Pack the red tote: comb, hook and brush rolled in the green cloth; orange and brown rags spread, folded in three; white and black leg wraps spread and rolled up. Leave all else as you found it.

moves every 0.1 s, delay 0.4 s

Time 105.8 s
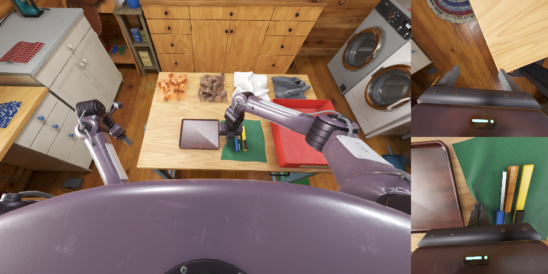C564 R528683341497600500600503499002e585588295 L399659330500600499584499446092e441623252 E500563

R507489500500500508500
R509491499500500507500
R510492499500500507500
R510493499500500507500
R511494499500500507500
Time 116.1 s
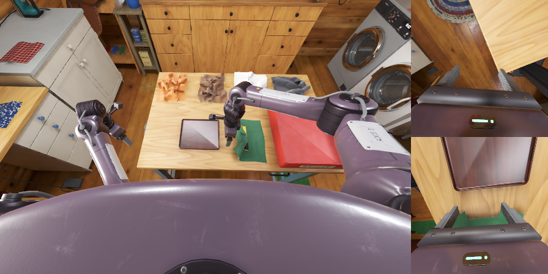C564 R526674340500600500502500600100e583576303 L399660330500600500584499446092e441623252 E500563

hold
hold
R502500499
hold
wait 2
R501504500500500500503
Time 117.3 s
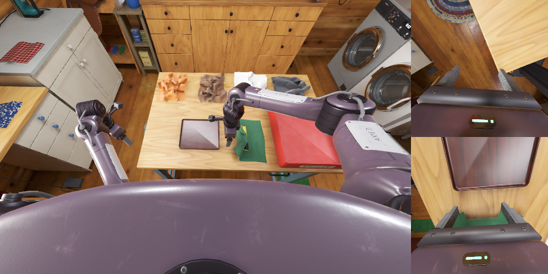C564 R526676340500600500501500600100e582577303 L399660330500600500584499446092e441623252 E500563

R501512500
R502511500500500500500
R502506500
hold
R504499499
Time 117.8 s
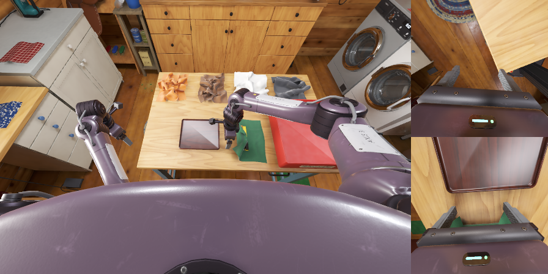C564 R527683341500600500501500600110e580580302 L399660330500600500584499446092e441623252 E500563

R507499499
R509499499
R509499499
R508499499
R508499499
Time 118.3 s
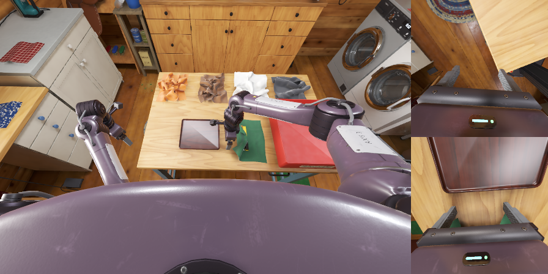C564 R529685341500600500501500600110e581580301 L399660330500600500584499446092e441623252 E500563

R508500499
R508499499
R507496498
R505494499
R504493499
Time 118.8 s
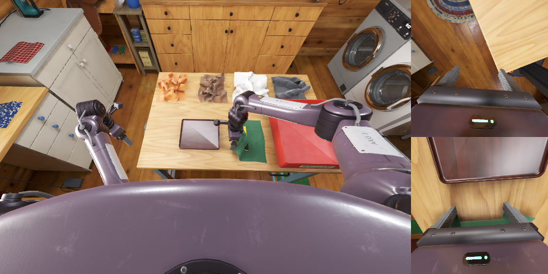C564 R533685341500600500501500600110e584580300 L399660330500600500584499446092e441623252 E500563

R504492499
R504492499e502492503
R504493499e502494502
R503493499
R503492499
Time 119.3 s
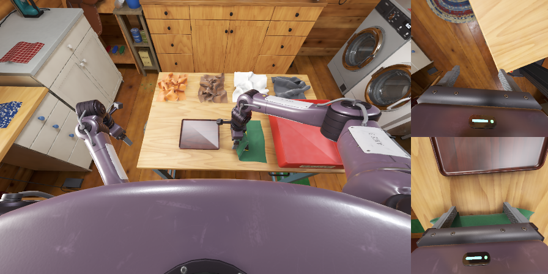C564 R536682341500600500501500600110e587578299 L399660330500600500584499446092e441623252 E500563

R503491500
R503493499
R505496499
R508498499
R509499499
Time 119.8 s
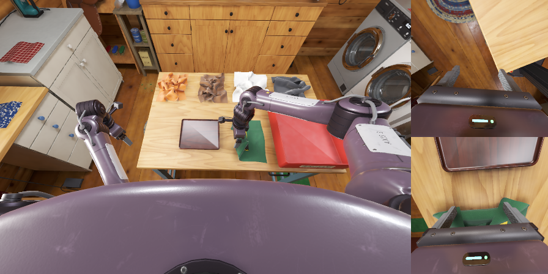C564 R537678341500600500501500600110e589575299 L399659330500600500584499446092e441623252 E500563

R509500499
R509500498
R509499498
R509499499
R509499499
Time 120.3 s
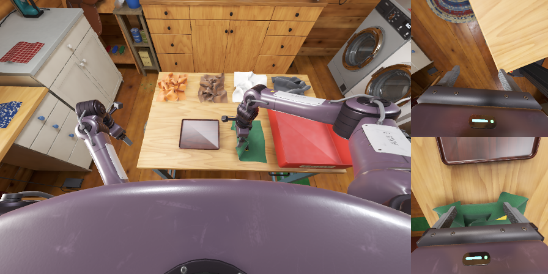C564 R541677341500600500501500600110e592574298 L399659330500600500584499446092e441623252 E500563

R509499499
R509500499
R509500499
R509499499
R509500499
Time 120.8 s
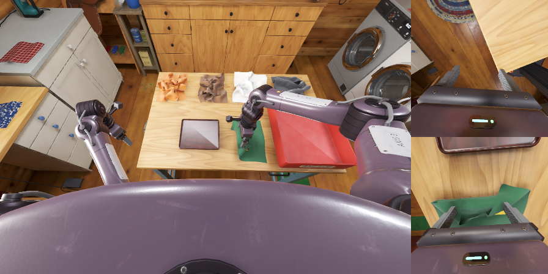C564 R546677341500600500501500600110e595574296 L399659330500600500584499446092e441623252 E500563

R509501499
R510502499
R509502499
R509502499
R510501499
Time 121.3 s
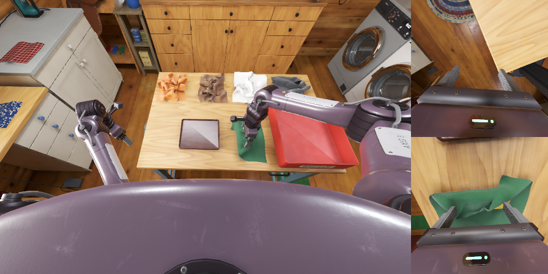C564 R551678341500600500501500600110e597573295 L399659330500600500584499446092e441623252 E500563

R509501499
R508501499
R507501499
R507501499
R507501499
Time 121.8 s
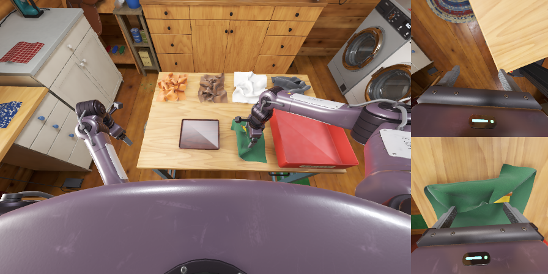C564 R556679341500600500501500600110e600573293 L399659330500600500584499446092e441623252 E500563

R507501499
R504500499
hold
R500499499
hold
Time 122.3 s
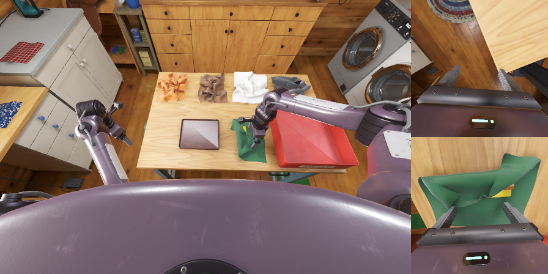C564 R560680341500600500501500600110e601573292 L399659330500600500584499446092e441623252 E500563

hold
hold
R499499499
hold
R499499499
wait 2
R499493500500500500493
R498487500
R498485500
R497486500
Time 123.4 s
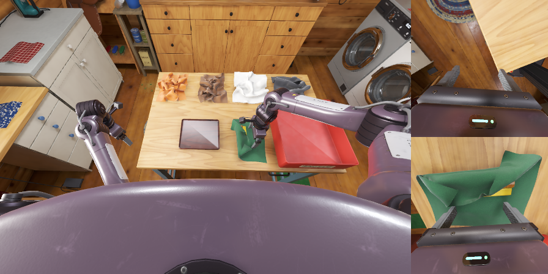C564 R561680341500600500501500600110e601573291 L399659330500600500584499446092e441623252 E500563

R490486505500500500493e493493509
R482487510
R477491513500500500493
R475495515
R476498515500500499493
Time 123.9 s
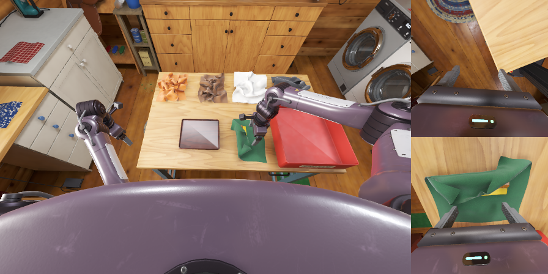C563 R558673343500600500501500600097e601570293 L399659330500600500584500446092e440623253 E500563

R476500514
R476503514500500500493
R478506514
R480511512501500500493
R483514509
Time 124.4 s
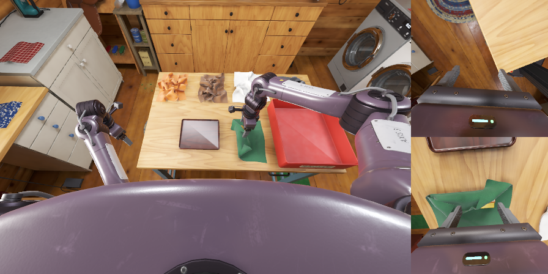C564 R545671351500600500501500600083e590571301 L399659330500600500584499446092e441623252 E500563

R490509504500500500493
hold
R501499499501500500493
hold
R501500499500500500493
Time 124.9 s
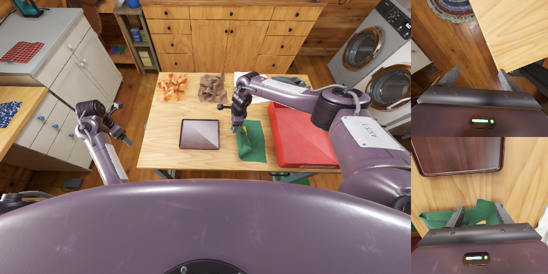C564 R535676357500600499501501600062e577574305 L399660330500600500584499446092e441623252 E500563

hold
R500499499500500500494
hold
R501500499
R502505499
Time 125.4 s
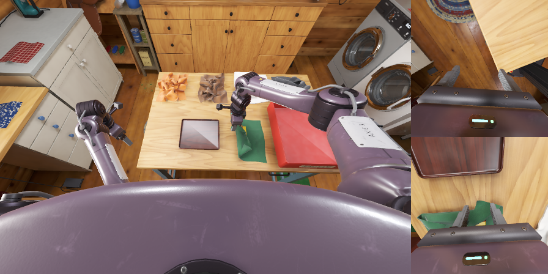C564 R535676357500600500501500600048e577574306 L399659330500600500584499446092e441623252 E500563

R502509499
R502509499
R502509499500500500497
R502509499500500500497
R502509500
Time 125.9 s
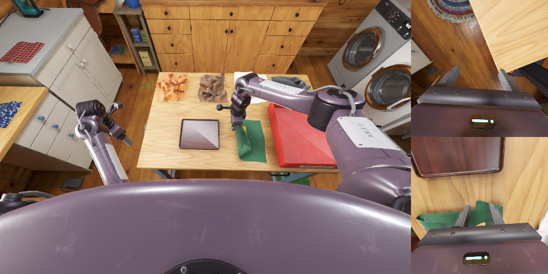C564 R536679357500600500501500600042e576575305 L399659330500600500584499446092e441623252 E500563

R502509500501500501497
R502507499
R502503498500500500500
hold
R501501499500500500493
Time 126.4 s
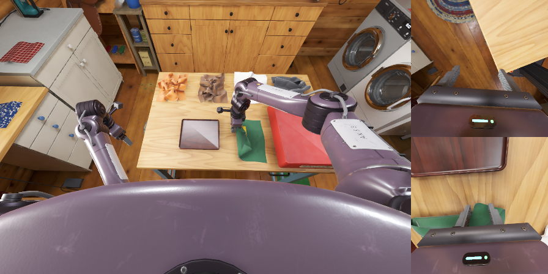C564 R537684358500600500501500600039e574578305 L399659330500600500584499446092e441623252 E500563

hold
hold
hold
R501501499500500500495
hold
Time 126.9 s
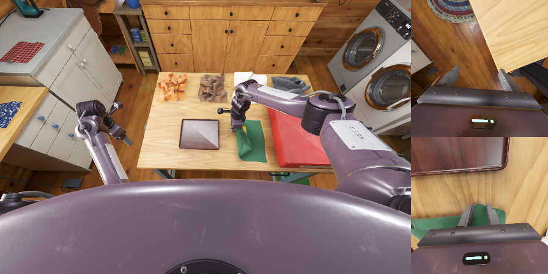C564 R537685358500600500501500600032e574578305 L399660330500600500584499446092e441623252 E500563

hold
hold
R501501499499500500494
hold
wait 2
R500501498500500500494
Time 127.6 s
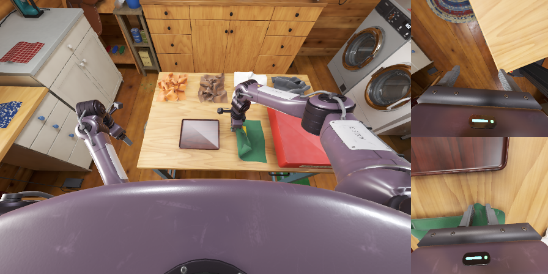C563 R537685359500600500501500600021e574578305 L399659330500600500584499446092e441623252 E500563

R500501499
hold
hold
R501501498500500500495
hold
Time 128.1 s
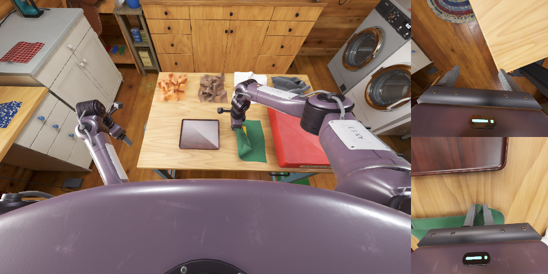C564 R537685359500600500501500600015e573578305 L399659330500600500584499446092e441623252 E500563

R501501498
R501501498499500500497
R501501498499500500497
hold
R501501498500500500497
R501501499
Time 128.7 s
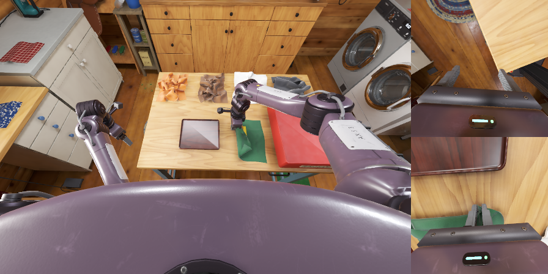C564 R537685359500600500501500600005e573578305 L399659330500600500584499446092e441623252 E500563

hold
hold
hold
R501501499500500500504
hold
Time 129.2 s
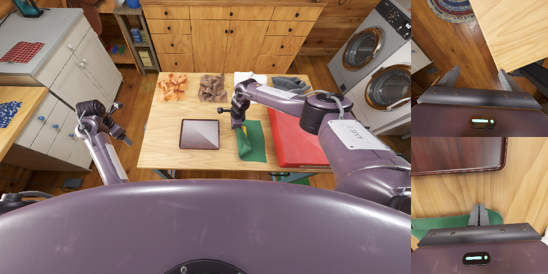C563 R537685359500600500501500600002e573578305 L399659330500600500584499446092e441623253 E500563

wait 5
R500495499501506503500
R500489500502512506500
R500486501502514507500
R500485501502514506500
R501485502502513506500
R502486503502513506500
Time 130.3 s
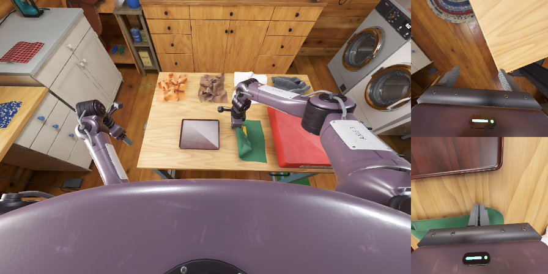C564 R537683359496600502510499600002e577578304 L399660330500600499584499446092e441623252 E500563

R503487503502514507500
R504487504502514507500e515497494
R505488505502513506500
R505489505502512506500
R503493503502508504500
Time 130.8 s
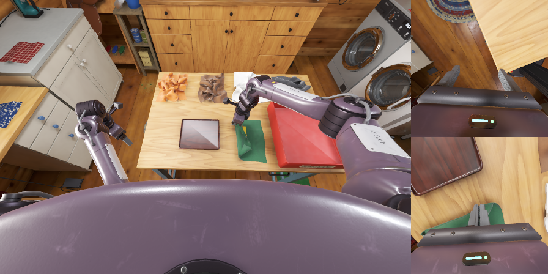C564 R537675361486599508535498594002e587577300 L399659330500600500584499446092e441623252 E500563

hold
hold
R500500499
hold
hold
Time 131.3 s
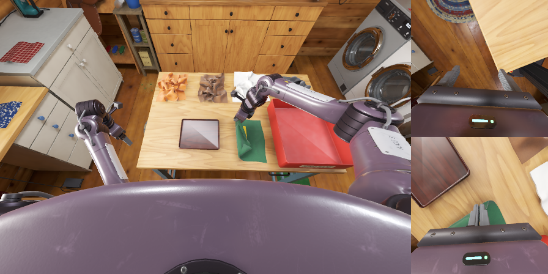C564 R539671364479597514551498586002e593576296 L399659330500600500584499446092e441623252 E500563

R505499500498505503500
R510499501496511506500
R512500501495513508500
R512501500496512508500
R512501501496512508500
R511502501496512508500
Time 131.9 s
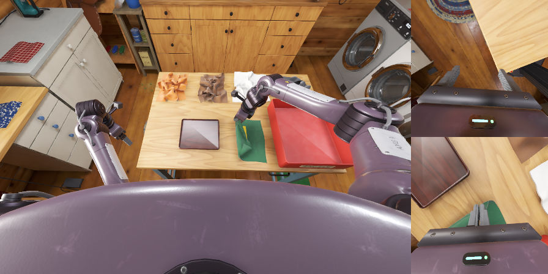C564 R541671364477596513556502583002e594577295 L399659330500600500584499446092e441623252 E500563

R510503501496512507500
R510503501496513507500
R511504501495513508500
R510504501496512508500
R509505500496512508500
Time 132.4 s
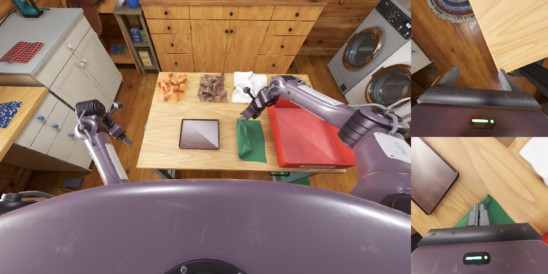C564 R547672365466593512572518567002e597579292 L399659330500600500584499446092e441623252 E500563

R509506500496512507500
R508507500496512507500
R507507501496513508500
R507508501496513508500
R507508500496512507500
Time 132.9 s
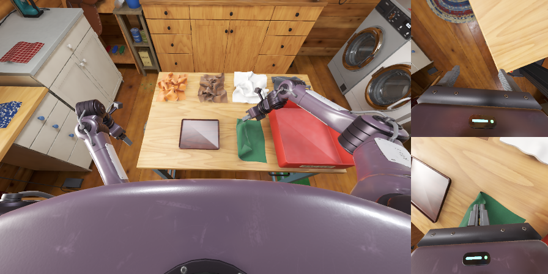C564 R553675366455588514582534546002e597582289 L399659330500600500584499446092e441623252 E500563

R506509499496512507500
R505508500496511507514
R503505499497507505500
hold
hold
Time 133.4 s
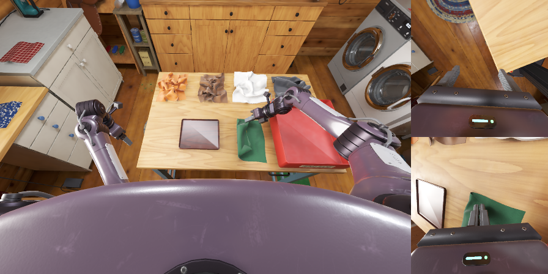C564 R557680367447583518584549523002e596587287 L399659330500600500584499446092e441623252 E500563

hold
hold
hold
R503499498
R506498498500500499504
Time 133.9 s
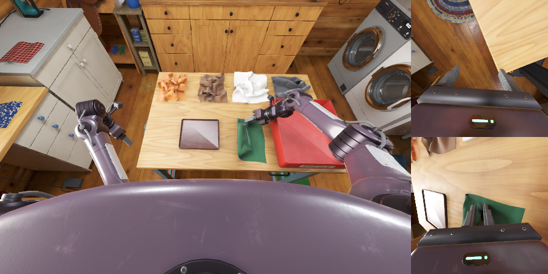C563 R558681367444580520583555514016e595588288 L399659330500600500584499446092e441623253 E500563

R508497499
R507495499501500500506
R507495499
R506495497500500500506
R503488493498500497500
R500480488497500494507
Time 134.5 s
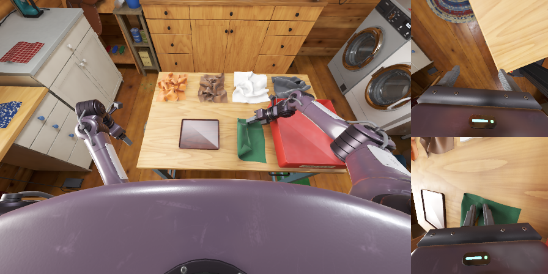C564 R560681367444580520583554514022e596587287 L399659330500600500584499446092e440623252 E500563

R499477486497499492500
R499479486497499492500e513487495
R498486492
R499495497499500499500
hold
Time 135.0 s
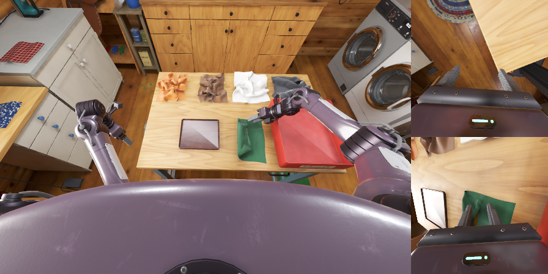C564 R562674364449584518586549512035e603584282 L399659330500600500584499446092e441623252 E500563

hold
R494499485499497494493
R488498471498494489500
R487499467498494487500
R487500467497494487500
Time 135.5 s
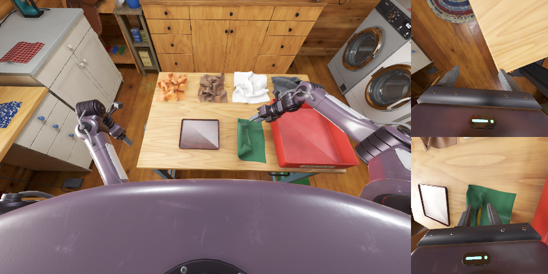C564 R562670362454587516589545512035e605581282 L399659330500600499584499446092e440623252 E500563

R486502468497493487493
R487504470497493487500
R487506470497493487493
R487507470497493487500
R487511470497493487494
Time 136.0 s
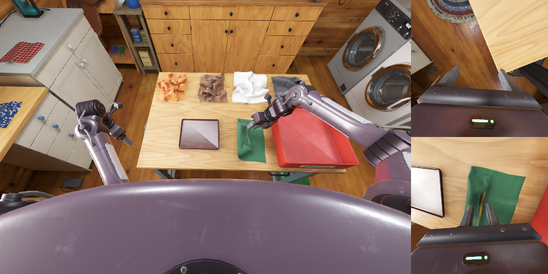C563 R556670347472596508595526519023e608581279 L399659330500600500584499446092e441623253 E500563

R488513474498494488500
R493511484499496492497
R498508494
R501507497499500500497
R500506497
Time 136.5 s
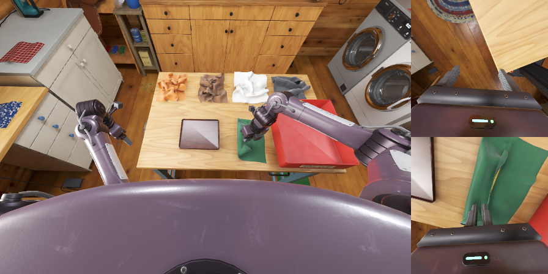C563 R549675331496600501595504531009e603584283 L399659330500600500584500446092e441623253 E500563

R501504495
R503502492
R504501491
R504500492
R505500491
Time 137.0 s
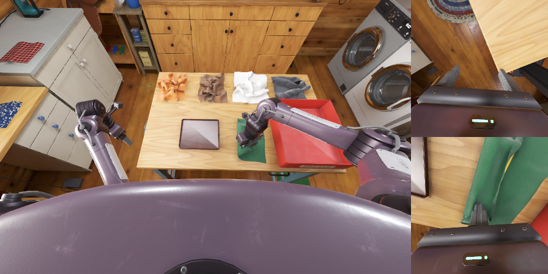C564 R548680328500600500594500533000e602586283 L399659330500600500584499446092e440623253 E500563

R505501491
R505502491e504496498
R504503490
R505504490
R506505489
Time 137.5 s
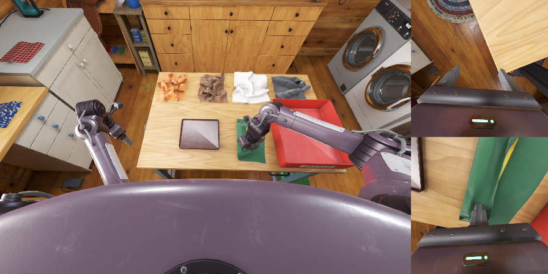C563 R550680324500600500594500533000e605585280 L399659330500600500584499446092e441623253 E500563

R506506488
R506507488
R506508489
R505503492
R504500491
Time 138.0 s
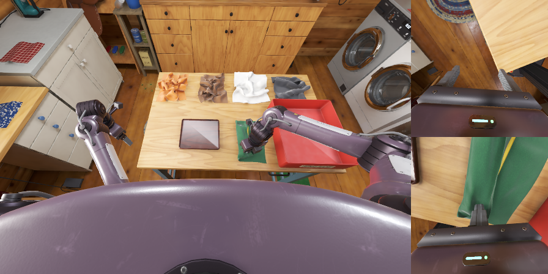C563 R553681320500600500594500533000e608584277 L399660330500600500584499446092e441623253 E500563

R504499491
R504500491
R504501491
R504501491
R504500491
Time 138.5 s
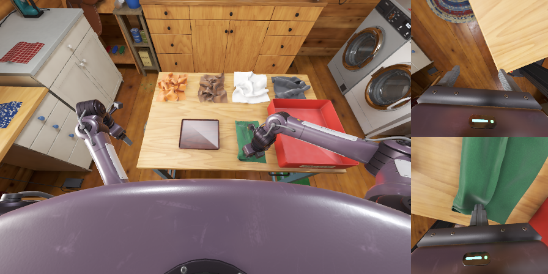C564 R555683315500600500594500533000e610583274 L399659330500600500584499446092e440623253 E500563

R504500491
R503500492
R503499492
R503499491
R503500491
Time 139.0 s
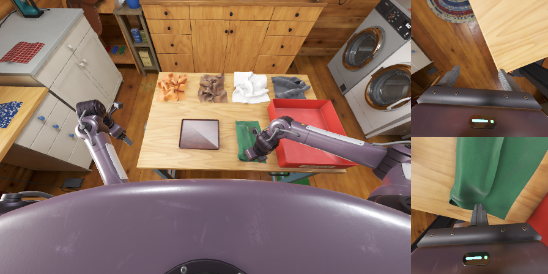C563 R557684310500600500594500533000e613582270 L399659330500600500584499446092e440623253 E500563

R503500491
R503499492
R503498492501500500513
R502492494
R500486497500500500527
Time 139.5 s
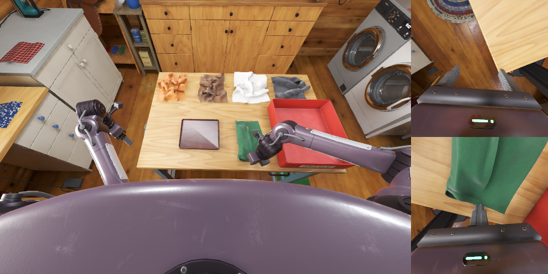C563 R559684306500600500594500533000e615581268 L399659330500600500584499446092e440623253 E500563

R499483499
R499483498500500500540
R499483498
R499484498
R500490498
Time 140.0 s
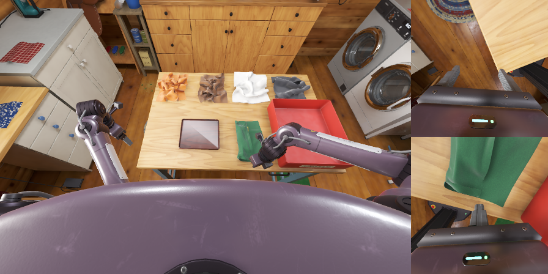C563 R560680304500600500594500533008e617578266 L399659330500600500584500446092e440623253 E500563

hold
hold
hold
hold
R496498511500504499509
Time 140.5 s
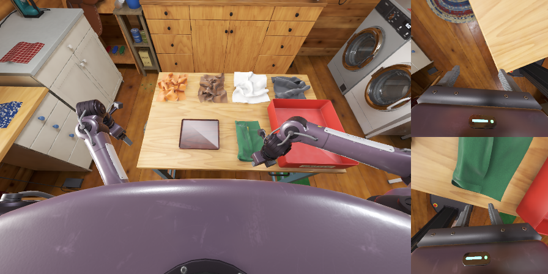C563 R560672303500600500594500533040e618576265 L399659330500600500584499446092e440623253 E500563

R492497523500507500518
R490497527500508500500
R491499526500508500527
R491499526500508500500e486506520
R492500526500508500519e485505520
R492501526500509500500e484506519
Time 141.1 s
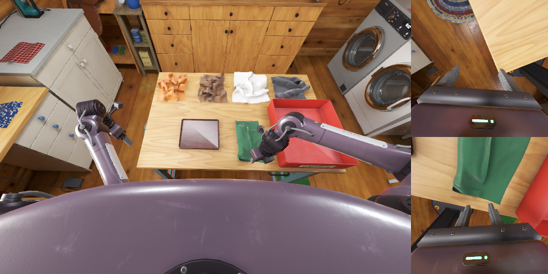C563 R558672310500600500596500527040e614579271 L399659330500600500584500446092e440623253 E500563

R492502526500509500510
R492503526501508500500
R492504526501508500509
R492505525500508499500
R493506523500508499500
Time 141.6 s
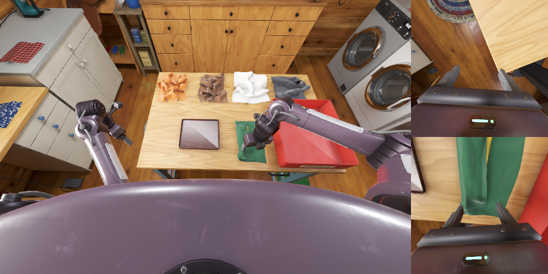C563 R554672325500600499599500510083e607582280 L399659330500600500584500446092e441623253 E500563

R496503514
hold
R500499499
hold
R500501499
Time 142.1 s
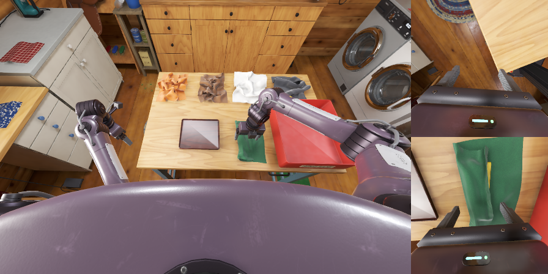C564 R550675338500600499600499496095e598585287 L399659330500600500584499446092e441623252 E500563

R501504499
R501507499
R501509499
R501509499500500500497
R502508499
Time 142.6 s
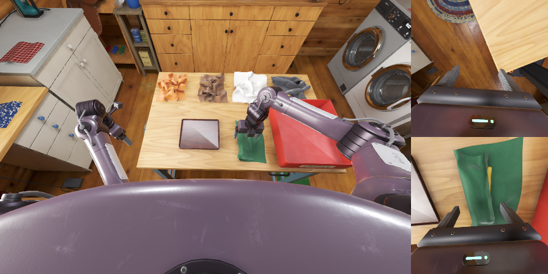C563 R550676339501600500600499496095e598585288 L399659330500600500584499446092e441623253 E500563

R501508499
R501509499
R502508499
R501504498
R500501498501500500497
